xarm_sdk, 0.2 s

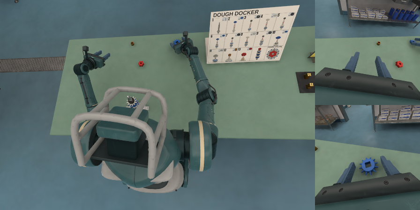R 744 -122 23, 75 40 -53, 47 -88 -1, 75. L 608 317 128, 79 -28 -55, -35 -94 -1, 48. Base. Camera -23 -155 1074, 30 13 -94, 3 -99 -13
right.set_servo_cartesian([743.8, -121.6, 23.1, -179.1, -58.0, 27.3])
right.set_gripper_position(577)
left.set_servo_cartesian([607.6, 317.4, 128.2, -178.5, -56.7, -21.7])
left.set_gripper_position(373)
base.move(0.0, 0.0, 0.0)

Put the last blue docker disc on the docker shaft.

right.set_servo_cartesian([744.9, -120.7, 15.1, -179.1, -58.0, 27.2])
left.set_servo_cartesian([607.5, 317.5, 128.3, -178.5, -56.7, -21.7])
base.move(-0.2, -0.1, 0.0)
